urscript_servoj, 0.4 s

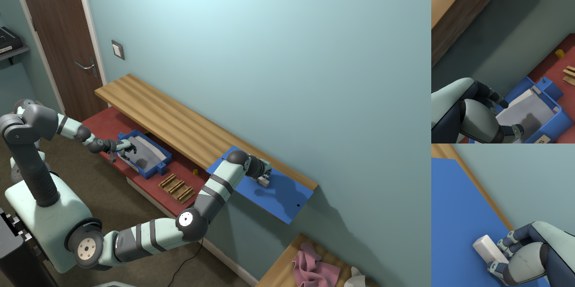R joints 119 44 80 58 68 -6 -80, 645 -354 1169, 8 1 -100, 99 11 8, 10, tips 13 27 104, 19 49 105, 3 50 105, -10 50 102. L joints 129 64 27 129 18 41 -48, 493 265 955, 26 -9 -96, -97 -5 -26, 18, tips 13 -18 104, 13 -61 105, 5 -36 62, -8 -34 56. Torso joints 769. Base. Camera -64 -805 2116, 53 50 -69, 69 -72 1
servoj([2.0831, 0.7701, 1.3896, 1.0076, 1.1899, -0.1131, -1.3955]) # right
rq_move(224) # right
set_thumb([0.013, 0.027, 0.104]) # right
set_index([0.019, 0.049, 0.105]) # right
set_middle([0.003, 0.050, 0.105]) # right
set_ring([-0.010, 0.050, 0.102]) # right
servoj([2.2497, 1.1105, 0.4662, 2.2432, 0.3127, 0.7112, -0.8347]) # left
rq_move(198) # left
set_thumb([0.013, -0.018, 0.104]) # left
set_index([0.013, -0.061, 0.105]) # left
set_middle([0.005, -0.036, 0.062]) # left
set_ring([-0.008, -0.034, 0.056]) # left
set_torso([0.769])
set_base([0.000, 0.000, 0.0000])

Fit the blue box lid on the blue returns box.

servoj([2.1683, 0.9380, 1.3982, 1.3591, 1.2486, -0.0739, -1.2590]) # right
rq_move(255) # right
set_thumb([0.015, 0.059, 0.088]) # right
set_index([0.017, 0.032, 0.096]) # right
set_middle([0.004, 0.040, 0.100]) # right
set_ring([-0.010, 0.045, 0.101]) # right
servoj([2.2524, 1.1106, 0.4664, 2.2438, 0.3163, 0.7100, -0.8326]) # left
set_thumb([0.013, -0.017, 0.104]) # left
set_index([0.013, -0.060, 0.105]) # left
set_base([0.000, 0.000, 0.0001])
